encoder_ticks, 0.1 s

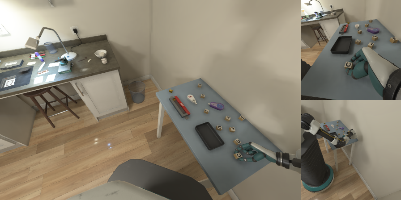R joints 9 46 72 101 -84 -33, 371 -365 865, -34 62 -71, 87 49 1, 8, tips 15 31 124, 15 62 125, 7 45 63, -10 42 56, -22 41 51. Torso joints 421. Base. Head 18 50. Camera 67 18 1519, 61 20 -77, 31 -95 -1
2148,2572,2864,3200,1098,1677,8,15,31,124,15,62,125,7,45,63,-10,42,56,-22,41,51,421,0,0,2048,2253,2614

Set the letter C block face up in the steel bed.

2158,2557,2838,3184,1090,1664,0,17,49,118,19,44,118,7,45,63,-10,42,56,-21,41,52,421,0,0,2048,2253,2614
